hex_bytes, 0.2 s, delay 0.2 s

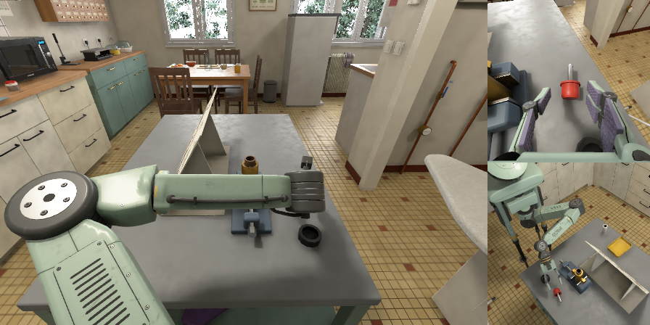R 160 413 464, 22 66 72, 95 0 -30, 62. Base. Camera 487, 0 55 83, 100 0 0

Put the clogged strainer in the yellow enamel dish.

89963B65B8AF804767851800800800
